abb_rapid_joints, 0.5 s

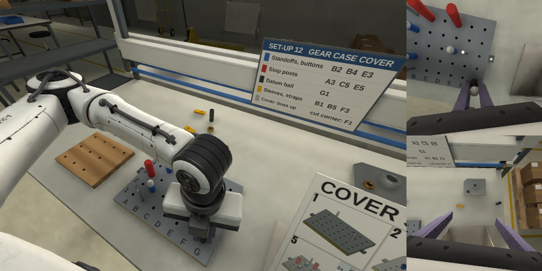R joints 124 64 -91 109 -81 106 -117, 438 -334 309, 28 -9 -95, -31 -95 0, 128. L joints 86 31 -93 132 84 -88 112, 285 85 57, 0 0 -100, 18 -98 0, 20. Torso joints 372. Base. Camera 148 31 497, 69 27 -67, 37 -93 0
T_ROB_R: MoveAbsJ [124.3,63.7,-90.7,109.4,-81.1,105.5,-116.8], vmax, fine, tool0;
T_ROB_R: g_MoveTo 128.0;
T_ROB_L: MoveAbsJ [86.1,30.9,-93.3,132.3,83.9,-88.3,112.3], vmax, fine, tool0;
T_ROB_L: g_MoveTo 20.3;
Set_torso [371.7];
Set_base [0.0,0.0,0.0];

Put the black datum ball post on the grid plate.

T_ROB_L: MoveAbsJ [84.8,30.8,-94.7,131.9,81.7,-87.5,112.2], vmax, fine, tool0;
T_ROB_L: g_MoveTo 0.0;
Set_base [-0.2,0.0,0.0];
